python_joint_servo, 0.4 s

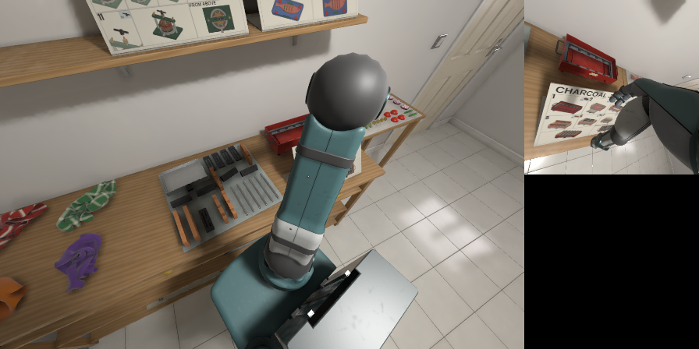R joints 61 15 113 22 -13, 312 -445 344, -17 3 -98, 62 -77 -13, 77, tips 15 1 124, 21 93 125, 4 93 125. Torso joints 793. Base. Head -38 53. Camera -2 127 896, 47 -37 -80, -62 -79 0
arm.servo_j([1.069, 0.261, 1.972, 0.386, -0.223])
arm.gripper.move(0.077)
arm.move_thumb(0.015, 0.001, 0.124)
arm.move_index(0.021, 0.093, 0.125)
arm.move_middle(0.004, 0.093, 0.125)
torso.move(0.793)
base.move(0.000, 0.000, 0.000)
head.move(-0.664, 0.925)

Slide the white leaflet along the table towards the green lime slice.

arm.servo_j([0.866, 0.482, 1.716, 0.638, -0.608])
arm.gripper.move(0.041)
arm.move_thumb(0.015, 0.019, 0.125)
arm.move_index(0.021, 0.073, 0.126)
arm.move_middle(0.004, 0.073, 0.125)
